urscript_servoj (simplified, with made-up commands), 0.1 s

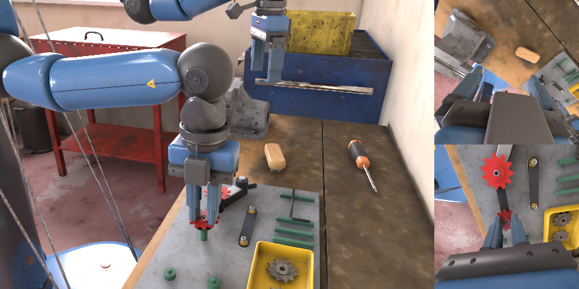R joints 12 5 94 0 -100 90, 460 -298 862, 0 0 -100, 98 -21 0, 20. L joints -19 31 83 0 -113 35, 575 47 1002, 0 0 -100, 29 -96 0, 94. Torso joints 764. Base. Camera 491 -740 1202, -3 89 -45, 100 4 2
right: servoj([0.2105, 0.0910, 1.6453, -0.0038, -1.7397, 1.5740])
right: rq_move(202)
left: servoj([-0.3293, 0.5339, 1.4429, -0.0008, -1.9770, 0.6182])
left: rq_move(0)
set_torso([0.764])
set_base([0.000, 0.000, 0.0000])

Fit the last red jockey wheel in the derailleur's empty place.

right: servoj([0.2107, 0.0916, 1.6343, -0.0038, -1.7291, 1.5738])
right: rq_move(255)
